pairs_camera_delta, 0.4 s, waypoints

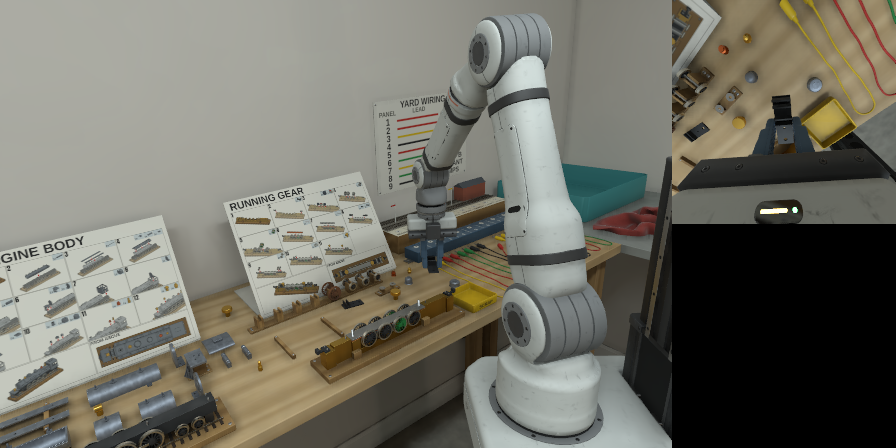R 236 94 1062, 9 94 33, 99 -5 -11, 24. Base. Camera 1403, -9 -94 -33

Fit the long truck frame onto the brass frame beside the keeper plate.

position x=-25 y=+29 z=-79 rotation rx=+2.8 ry=+32.9 rz=+11.3 grip=-23 | base forward=+1 left=+0 turn_left=+0.0
